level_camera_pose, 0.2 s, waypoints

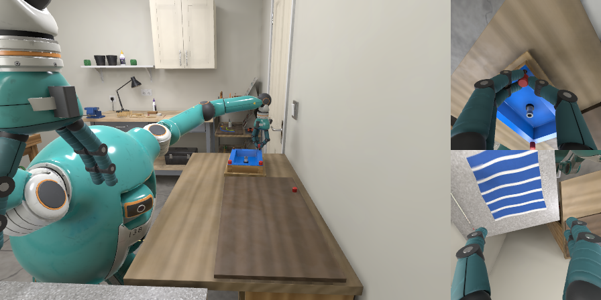R -199 144 260, 0 100 0, 25 0 97, 126, tips 0 -75 146, 12 74 147, -12 74 147. L 183 363 1239, -4 100 5, 67 6 -74, 6, tips 0 11 143, 12 -11 145, -12 -13 146. Base. Camera 454, 0 30 95, 100 0 0
R450536315500600500525500597126t500500500i500500500m500500500 L546591560496600505567506426006t500500500i500500500m500500500 B500500500

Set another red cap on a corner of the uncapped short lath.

L546592560495600506567507426000t500482491i500514494m500518492
